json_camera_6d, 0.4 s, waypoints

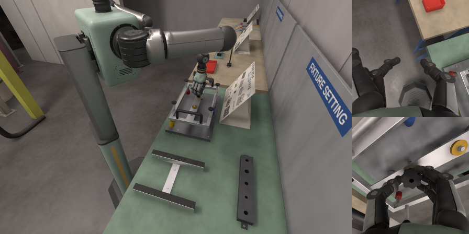R 159 -170 1151, 0 77 64, -69 46 -55, 39, tips 0 -27 144, 23 18 145, 0 30 147, -23 21 145. L -78 -479 1358, 41 32 86, 76 40 -51, 44, tips 0 31 145, 23 -102 129, 0 -30 147, -23 -100 132. Base. Camera 772, -2 -75 -66
{"right": {"position": [0.159, -0.170, 1.151], "rotation": [0.722, 0.445, -0.530, -0.692, 0.464, -0.552], "gripper": 0.039, "thumb": [0.000, -0.027, 0.144], "index": [0.023, 0.018, 0.145], "middle": [0.000, 0.030, 0.147], "ring": [-0.023, 0.021, 0.145]}, "left": {"position": [-0.078, -0.479, 1.358], "rotation": [0.507, -0.858, 0.079, 0.759, 0.401, -0.513], "gripper": 0.044, "thumb": [0.000, 0.031, 0.145], "index": [0.023, -0.102, 0.129], "middle": [0.000, -0.030, 0.147], "ring": [-0.023, -0.100, 0.132]}, "base": [0.000, 0.000, 0.000]}

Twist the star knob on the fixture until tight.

{"right": {"position": [0.157, -0.169, 1.152], "rotation": [-0.101, 0.661, -0.744, -0.995, -0.063, 0.079], "gripper": 0.024, "thumb": [0.000, -0.002, 0.134], "index": [0.023, 0.013, 0.143], "middle": [0.000, 0.008, 0.141], "ring": [-0.023, 0.013, 0.143]}, "left": {"position": [-0.078, -0.479, 1.358], "rotation": [0.507, -0.858, 0.079, 0.759, 0.401, -0.513], "gripper": 0.044, "thumb": [0.000, 0.031, 0.145], "index": [0.023, -0.102, 0.129], "middle": [0.000, -0.030, 0.147], "ring": [-0.023, -0.104, 0.128]}, "base": [0.000, 0.000, 0.001]}
